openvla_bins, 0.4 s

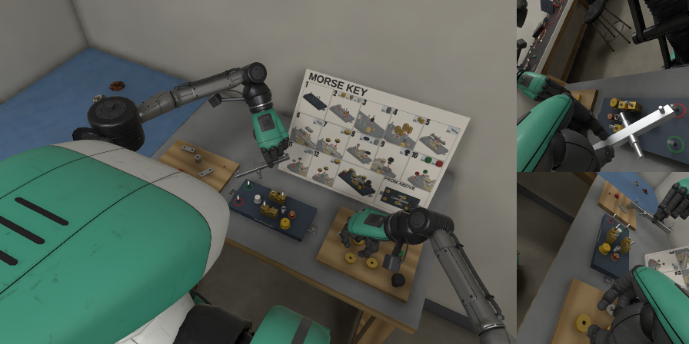R 225 178 861, 0 64 77, -77 -49 41, 10, tips 16 29 124, 15 65 125, 6 43 74, -10 40 66, -21 39 59. L 28 -31 961, 16 61 78, -26 -74 62, 0, tips 15 -39 123, 15 -60 126, 7 -45 63, -10 -43 56, -22 -42 51. Base. Camera 849, 1 -64 -77

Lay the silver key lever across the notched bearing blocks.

128 128 128 128 128 128 28 128 128 128 128 128 128 128 128 128 128 128 128 128 128 128 138 143 115 127 165 170 0 128 128 128 128 128 128 128 128 128 128 128 128 128 128 128 128 128 128
